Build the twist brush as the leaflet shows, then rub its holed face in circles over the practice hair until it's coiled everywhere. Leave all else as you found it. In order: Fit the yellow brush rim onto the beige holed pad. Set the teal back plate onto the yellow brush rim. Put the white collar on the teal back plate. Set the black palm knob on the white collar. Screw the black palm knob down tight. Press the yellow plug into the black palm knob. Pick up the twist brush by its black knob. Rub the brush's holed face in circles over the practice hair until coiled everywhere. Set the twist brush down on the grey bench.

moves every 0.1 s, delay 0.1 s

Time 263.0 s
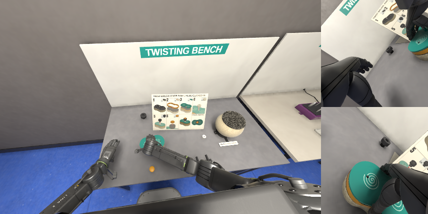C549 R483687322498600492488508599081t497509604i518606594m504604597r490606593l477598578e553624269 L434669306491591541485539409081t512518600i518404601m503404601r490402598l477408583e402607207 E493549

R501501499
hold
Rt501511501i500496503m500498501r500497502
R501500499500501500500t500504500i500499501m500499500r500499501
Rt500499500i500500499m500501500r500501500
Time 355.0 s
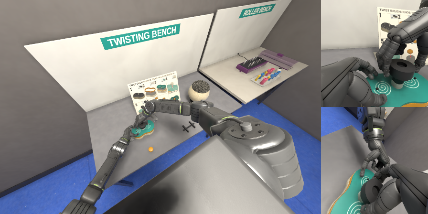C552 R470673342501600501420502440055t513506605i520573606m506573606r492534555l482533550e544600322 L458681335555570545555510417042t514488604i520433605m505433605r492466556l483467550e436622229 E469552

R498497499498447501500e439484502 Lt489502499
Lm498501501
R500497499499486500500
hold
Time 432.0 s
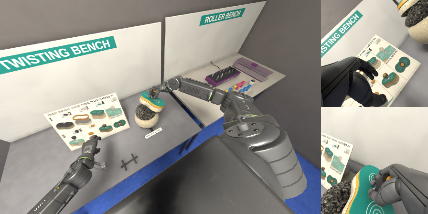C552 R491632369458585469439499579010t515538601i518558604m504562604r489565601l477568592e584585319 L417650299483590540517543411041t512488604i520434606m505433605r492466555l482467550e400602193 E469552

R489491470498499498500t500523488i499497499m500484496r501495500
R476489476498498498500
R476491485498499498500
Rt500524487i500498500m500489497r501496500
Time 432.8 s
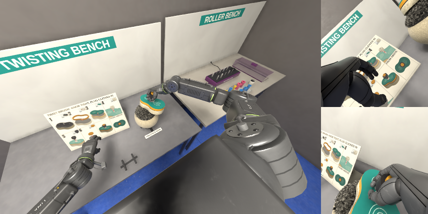C552 R486628362460586468439501579007t514536602i518555603m503557603r489561601l477565592e583585320 L417650299483590540517543411041t512488604i520434606m505433605r492466555l482467550e400602193 E469552

R486499505494500506500
R476497515490500512500
R476500526490500512500
R486505532493500507500
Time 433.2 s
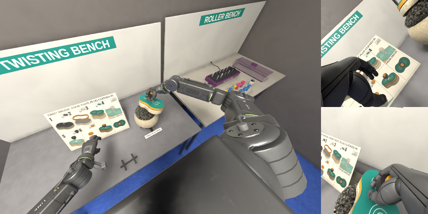C552 R482627364455581463438502579007t514536602i518555603m503557603r489561601l477565592e578588322 L417650299483590540517543411041t512488604i520434606m505433605r492466555l482467550e400602193 E469552

R504511529496500502500
R519513521497499500500
R528510505498499499500
R528505490499499499500
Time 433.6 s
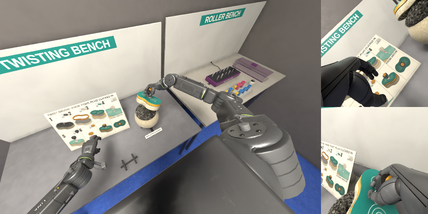C552 R483630373453578458438504578007t514536602i518555603m503557603r489561601l477565592e575589322 L418650299483590540517543411041t512488604i520434606m505433605r492466555l482467550e400602193 E469552

R518497477499499499500
R505491470499499498500
R487487473498498498500e504493502
R473487481498498498500
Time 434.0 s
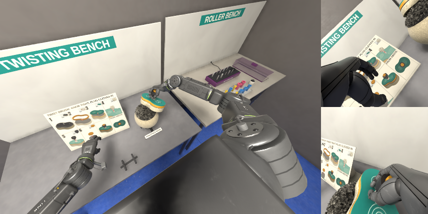C552 R488629367454578457437506578007t514536602i518555603m503557603r489561601l477565592e581587320 L417650299483590540517543411041t512488604i520434606m505433605r492466555l482467550e400602193 E469552

R465490496498498498500t499525487i500499500r501497499
R464496510498498498500
R473504523498498498500
R486509531498498498500r501496500
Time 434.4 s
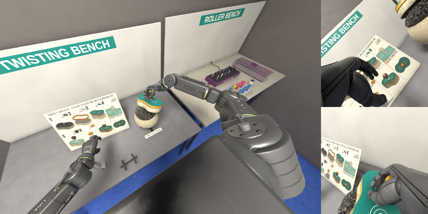C552 R479626367457578455436509576007t513536602i518555603m503557603r490561601l477565592e572588324 L417650299483590540517543411041t512488604i520434606m505433605r492466555l482467550e400602193 E469552

R504512528499498498500
R519513521499498499500
R528508505499498499500r501498500
R529502490499498499500
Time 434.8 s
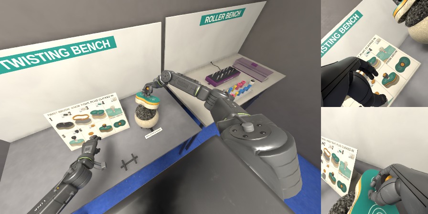C552 R480630375460578452434512574007t514536602i518555603m503557603r490561601l477565592e568589325 L418650299483590540517543411041t512488604i520434606m505433605r492466555l482467550e401602193 E469552

R519494477499498498500
R504489470r501496499
R486486472499498498500
R472487480499498498500
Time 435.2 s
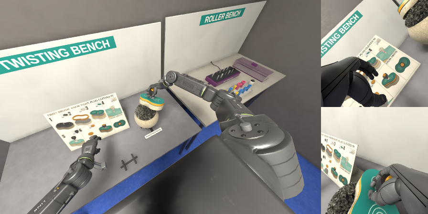C552 R485629369462578451433513573007t513536602i518555603m503557603r490561601l477565592e574588323 L417650299483590540517543411041t512488604i520434606m505433605r492466555l482467550e400602193 E469552

R464493495499497498500
R462499509499497498500
R472506522499497498500
R486511529499498498500
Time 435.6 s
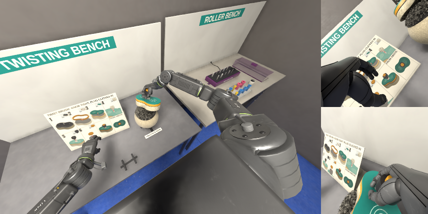C552 R476627368465579450432515571007t513536602i518555603m503557603r490561600l477565592e564588327 L417650299483590540517543411041t512488604i520434606m505433605r492466555l482467550e400602193 E469552

R505513527499498498500
R520511520500498498500
R528506505500498498500e511496500
R528499490500498498500
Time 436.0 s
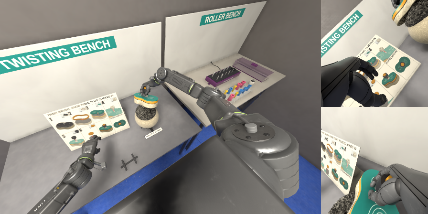C552 R477630376468579448430518569007t513536602i518555603m503557603r490561600l477565592e560588328 L418650299483590540517543411041t512488604i520434606m505433605r492466555l482467550e401602192 E469552

R518492477500498498500
R504487469499497498500
R486486471
R472489478499497498500r501495499
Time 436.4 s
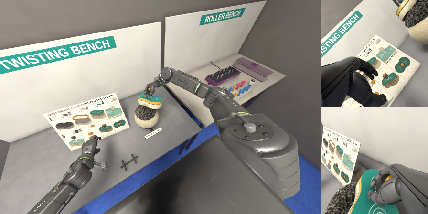C552 R482628370471580447429519568007t513536602i518555603m503557603r490561601l477565592e567586327 L417650299483590540517543411041t512488604i520434606m505433605r492466555l482467550e400602192 E469552

R463495493499497498500
R463502508499497498500
R473509521499497498500
R487513528500497498500
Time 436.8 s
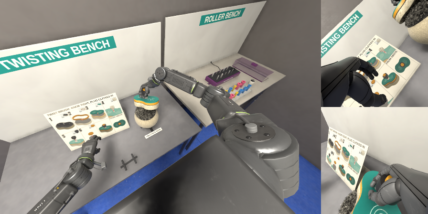C552 R472627369474580446427521565007t513536602i518555603m503557603r490560600l477565592e556587330 L417650299483590540517543411041t512488604i520434606m505433605r492466555l482467550e400602193 E469552

R506512526500497498500
R520510518
R528503504500498499500
R529496490500498499500
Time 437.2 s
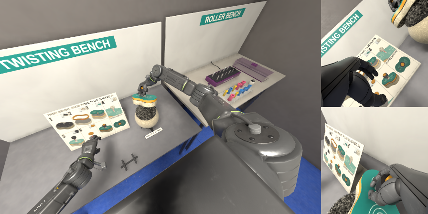C552 R475631376478580445426523563007t513536602i518555603m503557603r490560600l477565592e552586330 L418650299483590540517543411041t512488604i520434606m505433605r492466555l482467550e401602192 E469552

R518490476500497498500t498519492i500503501m501493499r501496500
R504486468500497498500t497515494i500506501m501494499r501497500
R485487470500496498500e505497500
R473491476500497498500t498519492i500502500m500494499
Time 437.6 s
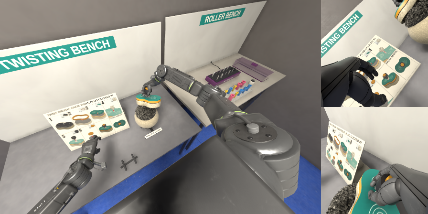C552 R478628370480581445425524561011t512534603i518559604m504557603r490561601l477565592e559586329 L417650299483590540517543411041t512488604i520434606m505433605r492466555l482467550e400602192 E469552

R474495484t500524488i500497499
Rt501527486i500494499m500492499
R492499495t502528485i500494499m500492498r500496499
Rt502527486m500491498r500495499
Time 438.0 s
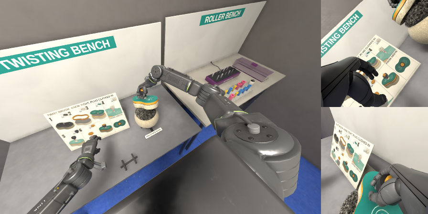C552 R472626366483581445424525560008t512535602i518556603m504557603r490561600l477565592e557585330 L418650299483590540517543411041t512488604i520434606m505433605r492466555l482467550e401602193 E469552

Rt502526487
hold
hold
hold
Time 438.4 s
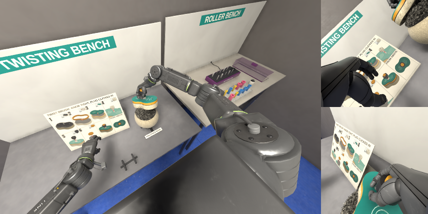C552 R471626366483581444424525560008t512535602i518555603m503557603r490560600l477565592e556585330 L417650299483590540517543411041t512488604i520434606m505433605r492466555l482467550e400602193 E469552

hold
hold
hold
hold
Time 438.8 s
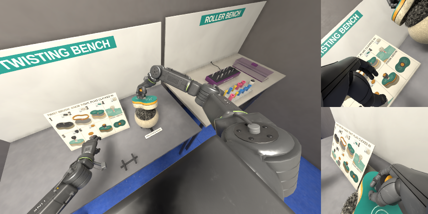C552 R471626366483581444424525560008t512535602i518555603m503557603r490560600l477565592e556585330 L417650299483590540517543411041t512488604i520434606m505433605r492466555l482467550e400602193 E469552

hold
R489504504498501503500
R480509511498501506500
R480514521
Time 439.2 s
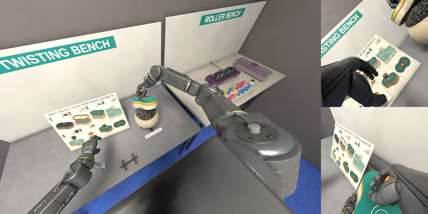C552 R469627367481580444423524560008t513535602i518555603m503557603r489560600l477565592e553586330 L417650299483590540517543411041t512488604i520434606m505433605r492466555l482467550e400602193 E469552

R489516527499499503500
R506514525499499500500
R521509518500498499500
R529502503500498499500
